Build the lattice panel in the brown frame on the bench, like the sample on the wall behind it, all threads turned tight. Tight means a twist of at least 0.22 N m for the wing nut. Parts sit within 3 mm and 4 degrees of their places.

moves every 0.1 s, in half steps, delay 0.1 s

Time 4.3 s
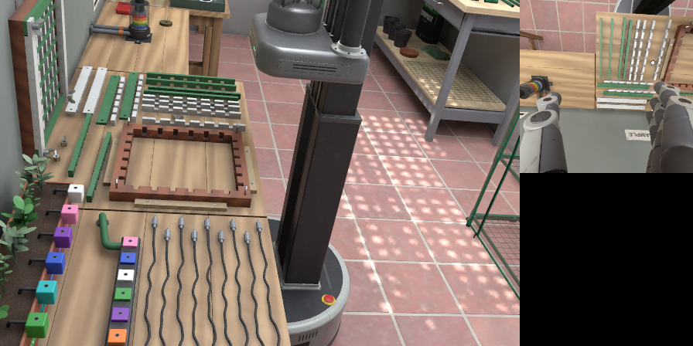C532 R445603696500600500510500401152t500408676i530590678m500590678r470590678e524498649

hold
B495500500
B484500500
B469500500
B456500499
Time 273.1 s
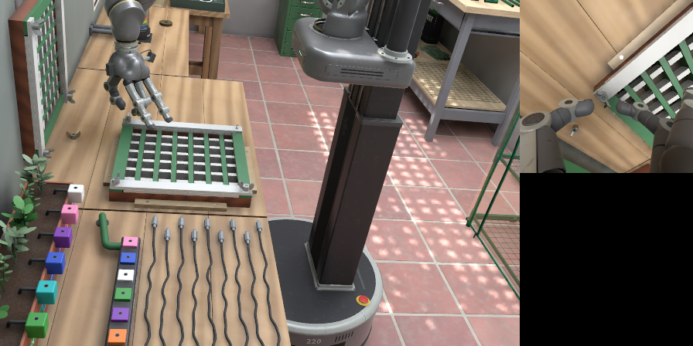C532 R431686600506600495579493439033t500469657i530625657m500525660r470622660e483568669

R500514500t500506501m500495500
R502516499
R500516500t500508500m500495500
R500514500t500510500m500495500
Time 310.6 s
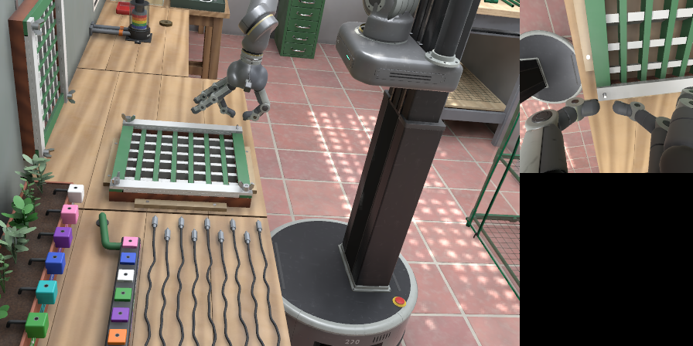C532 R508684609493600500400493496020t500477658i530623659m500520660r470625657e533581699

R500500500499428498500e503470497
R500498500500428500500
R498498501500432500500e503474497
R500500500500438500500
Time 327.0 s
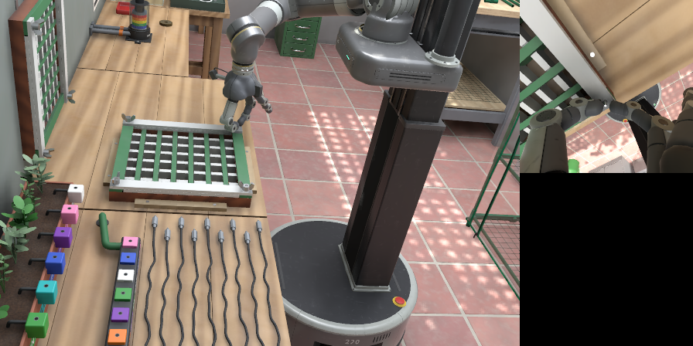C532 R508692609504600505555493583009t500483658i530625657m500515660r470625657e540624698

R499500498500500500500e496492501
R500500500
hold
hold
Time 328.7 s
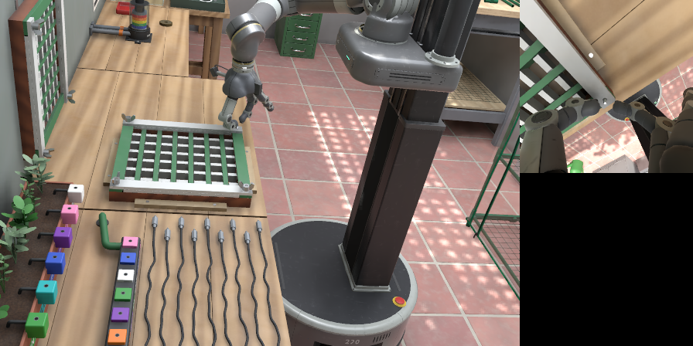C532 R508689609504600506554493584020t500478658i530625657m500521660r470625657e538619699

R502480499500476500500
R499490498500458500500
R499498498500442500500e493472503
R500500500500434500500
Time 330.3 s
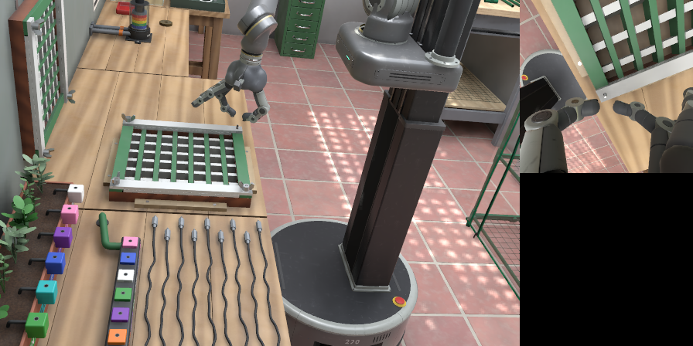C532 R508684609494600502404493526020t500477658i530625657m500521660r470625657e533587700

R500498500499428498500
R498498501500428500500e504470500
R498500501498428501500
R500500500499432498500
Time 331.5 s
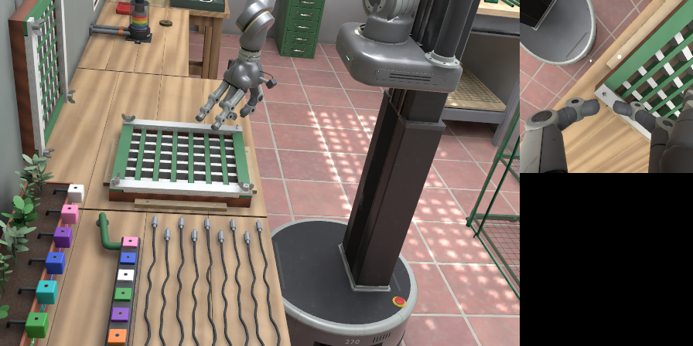C532 R508684609495600495433493426020t500477658i530625657m500521660r470625657e534572698

R499508498
R499508498
R500510500
R500512500
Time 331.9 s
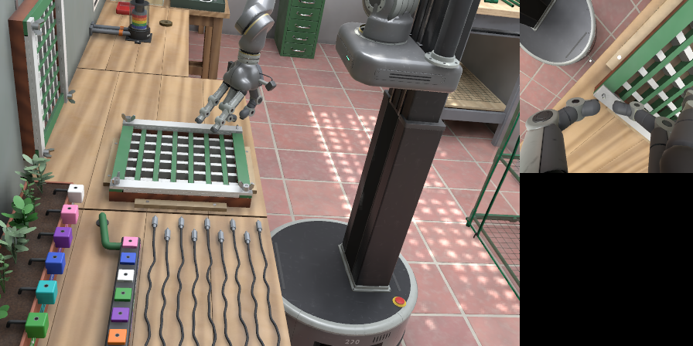C532 R508686608496600495433493426018t500478658i530625657m500520660r470625657e534573698

R500514500
R500514500
R501514502e500518506
R500516500t500504500m500495500e497518503
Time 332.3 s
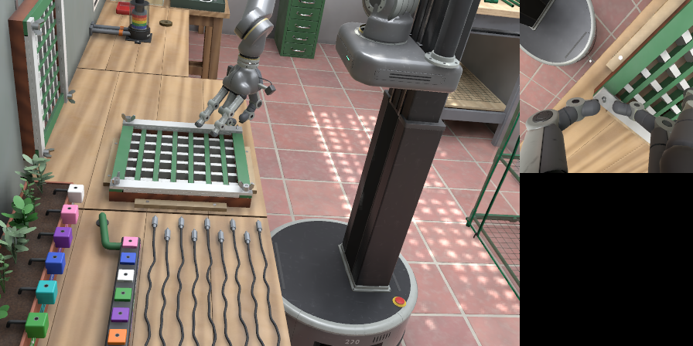C532 R508689608495600495433493426018t500478658i530625657m500520660r470625657e533575697

R500514500
R500510500t500504500
R502506499500508500500t500502499i500499501m500496498r500498501
R500502500498518501500t500502500i500501500m500499500r500499500
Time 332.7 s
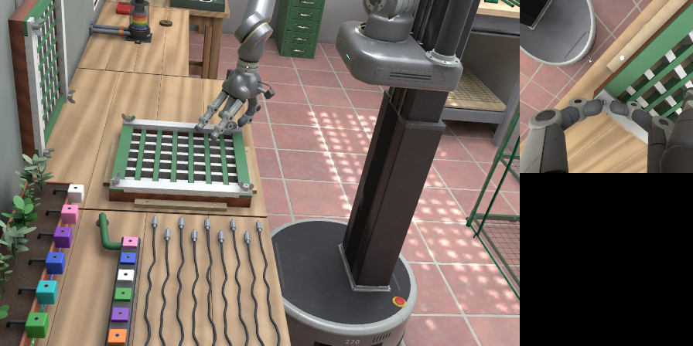C532 R508692609496600495432493427010t500482658i530624657m500515660r470625657e532578697

R500500500498530501500t500502498i500498502m500494497r500498502
R500500500500542500500t500501501i500500499m500501501r500502499
R500500500500546500500e501522502
R500500500500542500500t500500501i500504496
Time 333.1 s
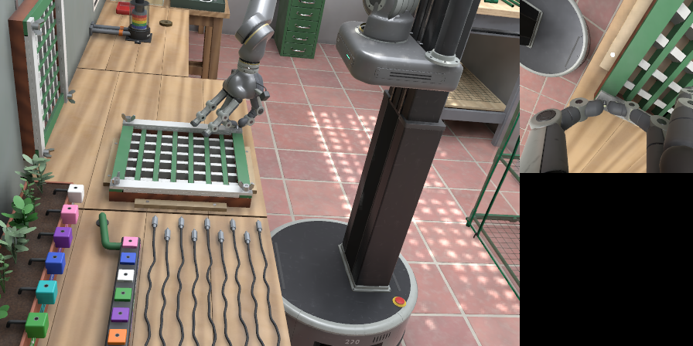C532 R507692609494600496416493447006t500483657i530621660m500512659r470625657e533581698

R501500502500526500500i500505496
hold
hold
R500500500500542500500i500501499e500524500
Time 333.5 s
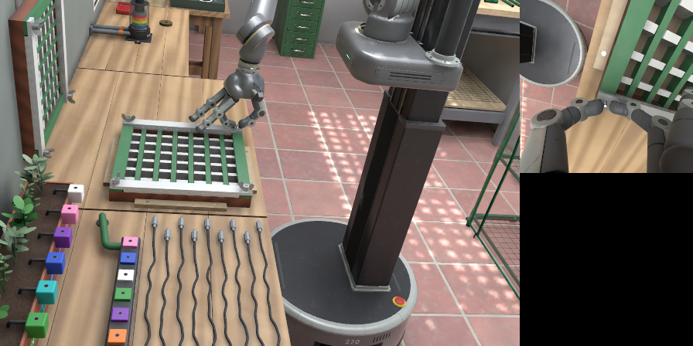C532 R508692609494600497408493461008t500483658i530624657m500515660r470625657e533583699

R500500500500584500500e502550506
R500500500500590500500
R501500502502578499500
R500500500502546499500
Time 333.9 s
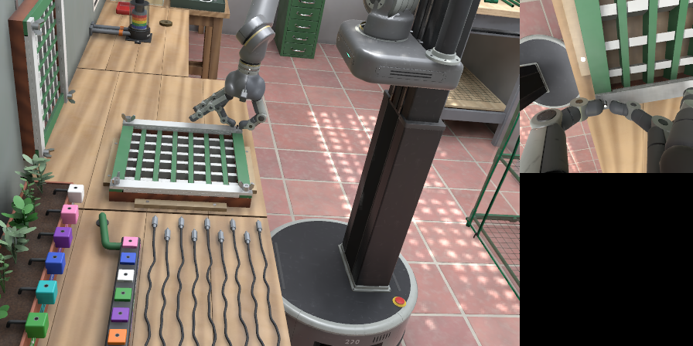C532 R508692609493600501402493517008t500483658i530625657m500515660r470625657e534591700

R500500500500514500500
R500500500
hold
R500500500500506500500
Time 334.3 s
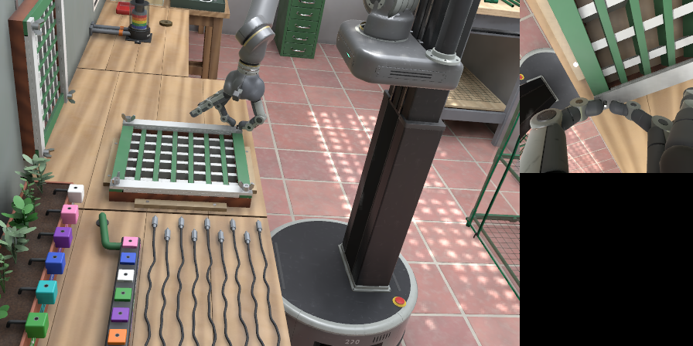C532 R508692609494600502405493530008t500483658i530625657m500515660r470625657e533594700

R500500500500542500500
R501500502500578500500e504542499
R500500500500588500500
R500500500500578500500e505544496
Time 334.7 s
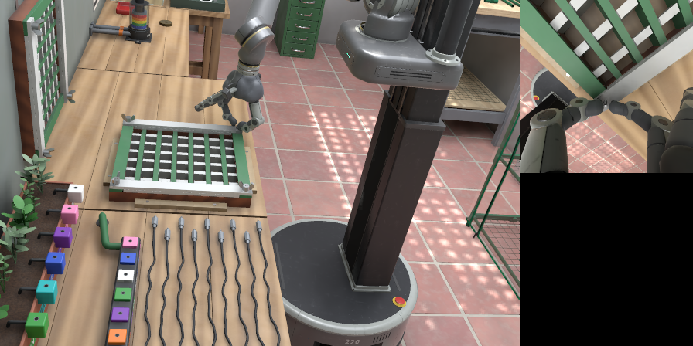C532 R508692609495600504424494565008t500483658i530625657m500515660r470625657e534598700

R500500500502546499500
hold
hold
R501500502501542502500
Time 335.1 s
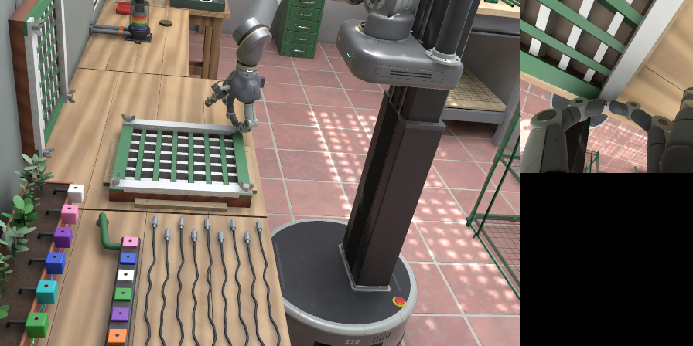C532 R508692609497600506446493584008t500483658i530625657m500515660r470625657e534604699

R503500501500584500500e513550499
R502500499500590500500e507538497
R500500500500578500500
R500502500500546500500
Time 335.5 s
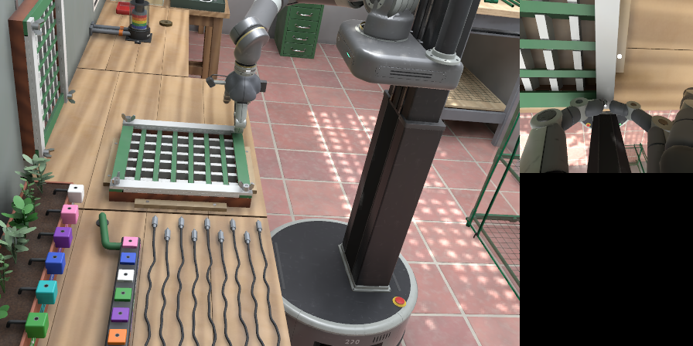C532 R508692610500600507499493600008t500483658i530625657m500515660r470625657e536611699

hold
hold
hold
R502498499500530500500
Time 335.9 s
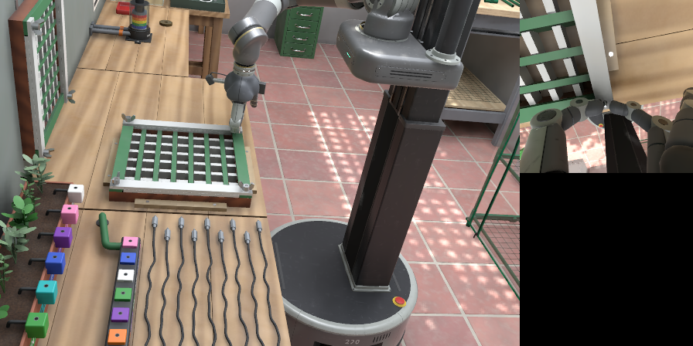C532 R508692610501600507512493599008t500483658i530625657m500515660r470625657e537613699

R502498499500558500500
R500500500500562500500
R500502500502554499500
R500500500500532500500
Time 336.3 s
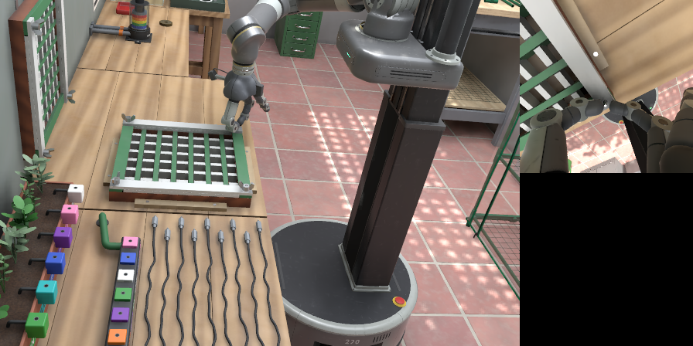C532 R508692609504600506549493587008t500483658i530625657m500515660r470625657e539618699

R500500500500510500500
hold
hold
R499500498500512500500
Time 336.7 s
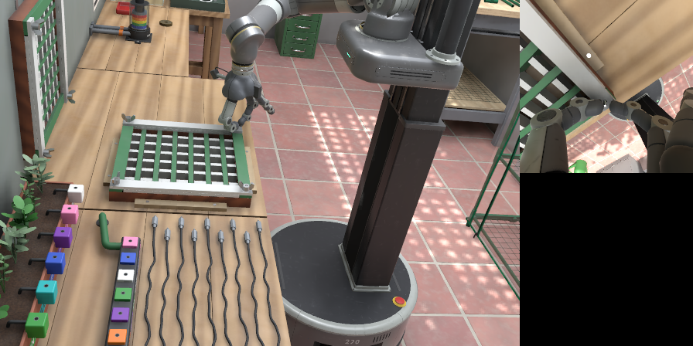C532 R508692609505600506557493582008t500483658i530625657m500515660r470625657e539621698

R500500500500522500500
R500500500500516500500
hold
hold
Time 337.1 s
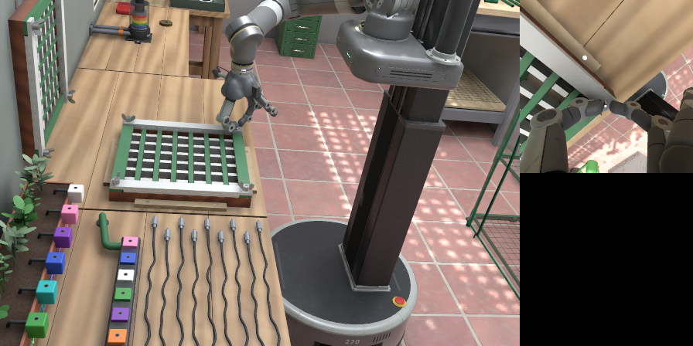C532 R508692609505600505566493575008t500483658i530625657m500515660r470625657e540622698

R500500500500488500500t500496500m500504500
R500498500500476500500t500494500m500506500
R500494500500476500500
R500488500500482500500
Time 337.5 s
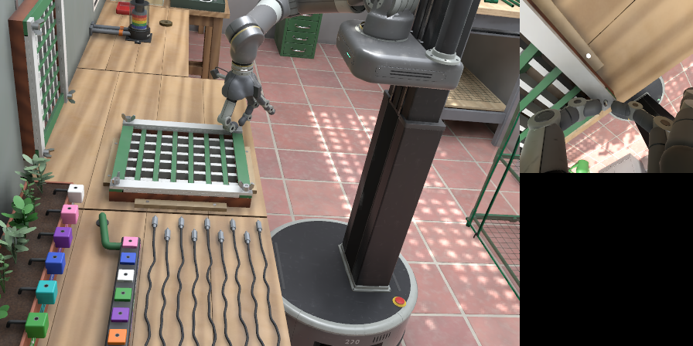C532 R508692609505600506557493582016t500480658i530625657m500519660r470625657e539620698

R500476500500488500500e494486500
R501464502500494500500e497486503
R500458500
R500460500
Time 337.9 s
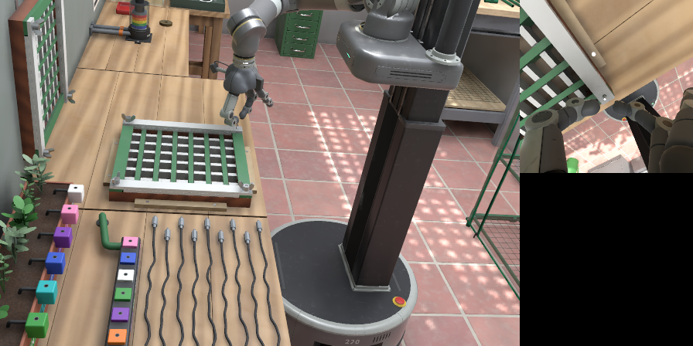C532 R508686609504600506551493586020t500478658i530625657m500521660r470625657e538617699

R500476500
hold
hold
hold
B497500500
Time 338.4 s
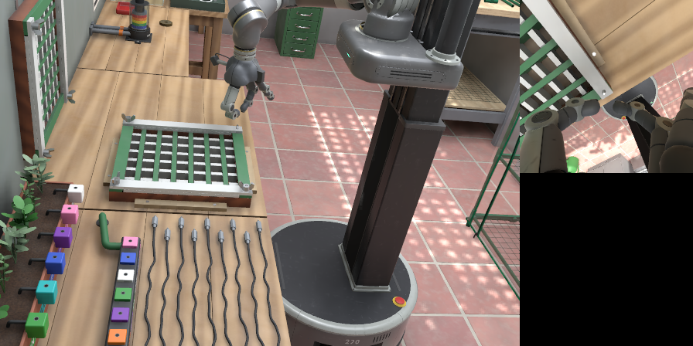C532 R508681609504600506551493586020t500478658i530625657m500521660r470625657e537614699

B487500500
B473500500
B459500500
B450500500
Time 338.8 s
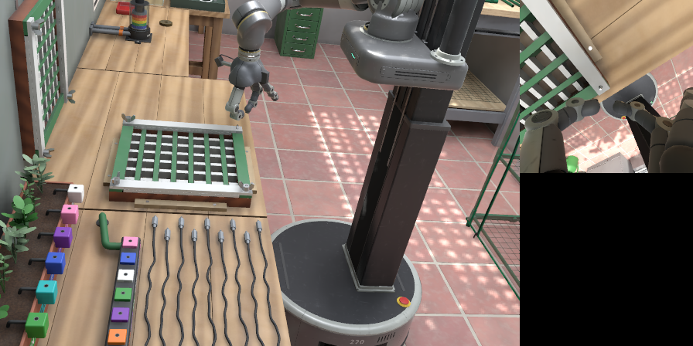C532 R514682610504600506551493586020t500478658i530625657m500521660r470625657e543614699

B444500500
B442500500
B443500500
B449500499
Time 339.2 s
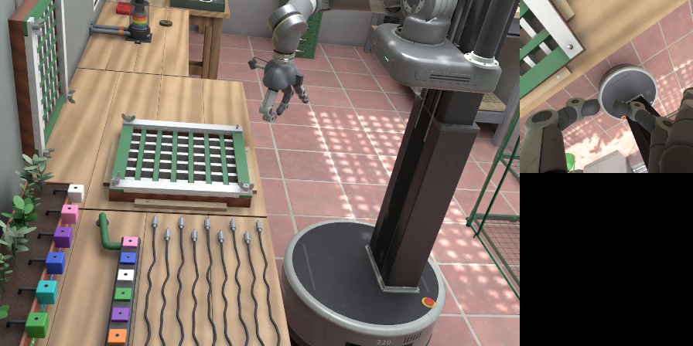C532 R538681612504600506551493586020t500478658i530625657m500521660r470625657e567614702

B458500499
B469500500
B482500500
R497500499500498500500
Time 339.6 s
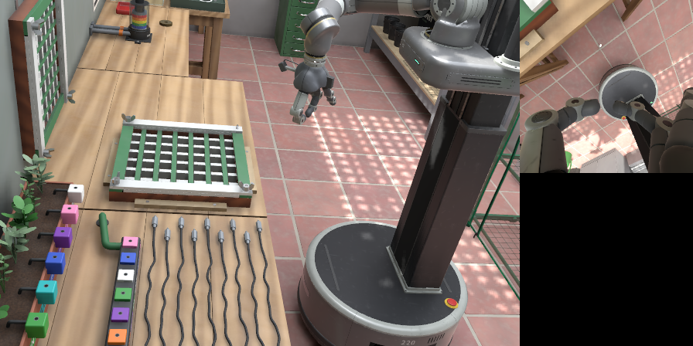C532 R558681614504600506551493586020t500478658i530625657m500521660r470625657e586614704

hold
hold
hold
hold
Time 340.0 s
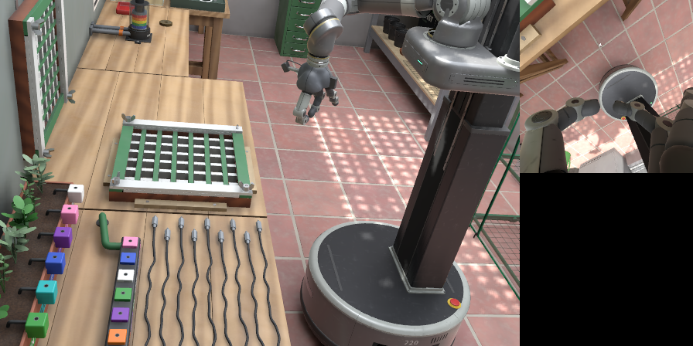C532 R558681614504600506550493586020t500478658i530625657m500521660r470625657e587613704

hold
hold
R500502500
R500510500e500510500
